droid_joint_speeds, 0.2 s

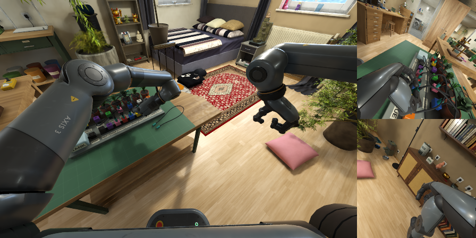R joints 111 92 -108 114 -83 115 -20, 391 -338 193, 0 -1 -100, -57 -82 1, 28, tips 17 16 107, 27 77 109, 6 44 74, -13 41 66. L joints 101 22 -121 52 -88 106 37, 617 208 99, 50 69 -52, 86 -47 20, 0, tips 17 -35 108, 25 -57 109, 6 -45 63, -14 -43 56. Torso joints 514. Base. Head -1 47. Camera 130 -2 528, 68 -2 -74, -3 -100 0

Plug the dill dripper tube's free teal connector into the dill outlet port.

[0.00, 0.00, 0.00, 0.00, 0.00, 0.00, 0.00, 0.71, 0.000, 0.000, 0.000, 0.000, 0.000, 0.000, 0.000, 0.000, 0.000, 0.000, 0.000, 0.000, 0.02, -0.06, -0.14, 0.16, -0.21, -0.12, 0.30, 1.00, 0.000, 0.000, 0.000, 0.000, 0.000, 0.000, 0.000, 0.000, 0.000, 0.000, 0.000, 0.000, 0.000, 0.000, 0.000, 0.00, 0.00, 0.00]
